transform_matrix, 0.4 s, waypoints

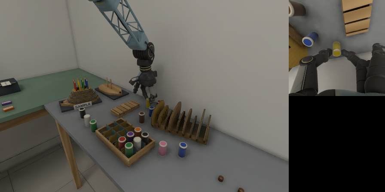R 933 83 67, 16 -3 -99, 38 92 4, 25, tips 0 -26 176, 30 112 167, 0 23 178, -30 112 167. Base. Camera 291 -358 477, 72 53 -45, 60 -80 2
matrix: -0.910 0.383 0.161 0.933 0.383 0.923 -0.029 0.083 -0.160 0.035 -0.986 0.067; gripper: 0.025; thumb: 0.000 -0.026 0.176; index: 0.030 0.112 0.167; middle: 0.000 0.023 0.178; ring: -0.030 0.112 0.167
base: 0.000 0.000 0.000

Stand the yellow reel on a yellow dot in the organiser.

matrix: -0.835 0.529 0.155 0.911 0.527 0.848 -0.055 0.077 -0.161 0.036 -0.986 0.118; gripper: 0.010; thumb: 0.000 -0.018 0.174; index: 0.030 0.106 0.171; middle: 0.000 0.011 0.174; ring: -0.030 0.099 0.175
